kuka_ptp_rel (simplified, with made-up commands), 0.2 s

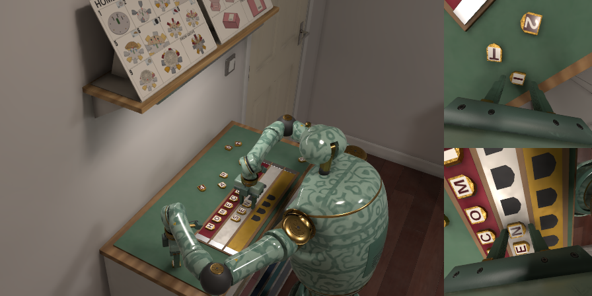R joints 109 10 -94 108 126 -104 35, 409 20 30, 0 -1 -100, -100 -10 0, 43. L joints 129 80 -113 112 129 -108 112, 449 422 47, 0 0 -100, -72 70 0, 51. Torso joints 208. Base. Camera -316 1269 1407, 45 -65 -61, -81 -59 3

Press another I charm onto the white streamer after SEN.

R: PTP_REL {A1 -0.02, A2 0.01, A3 0.01, A4 -0.12, A5 -0.01, A6 -0.02, A7 -0.12}
R: GRIP(48.8)
